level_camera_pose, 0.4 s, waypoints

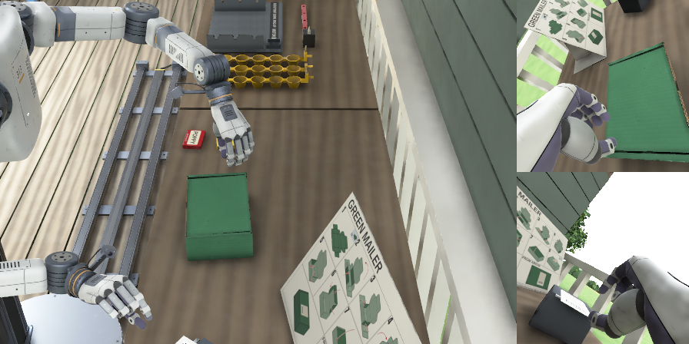R -239 1017 904, 69 50 -52, 40 -87 -30, 17, tips 15 24 124, 15 69 125, 6 43 74, -10 40 66, -22 39 60. L -90 985 1399, 0 100 0, -48 0 88, 25, tips 15 -27 125, 21 -67 126, 4 -67 125, -13 -68 121, -28 -70 109. Base. Camera 1135, -1 59 81, 100 1 0
R440754476569550448540413470017t500500500i500500500m500500500r500500500l500500500 L477746600500600500452500588025t500500500i500500500m500500500r500500500l500500500 B500500500

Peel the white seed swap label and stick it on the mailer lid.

R445759473568550447539413469017i499500500m500500499l500500499 Ll500501500
